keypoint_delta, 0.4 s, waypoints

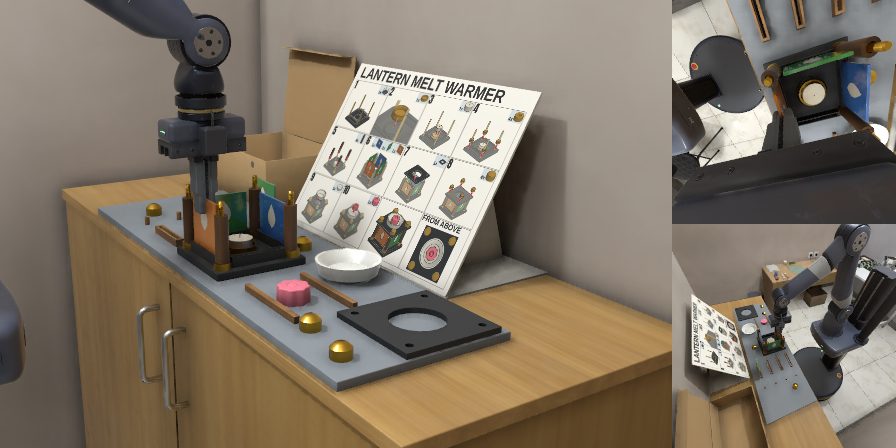R -180 311 1133, 0 100 0, 84 0 54, 3. Base. Camera 414, 0 29 96, 100 -1 0

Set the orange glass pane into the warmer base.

R500514500487499492512499508 B500500500
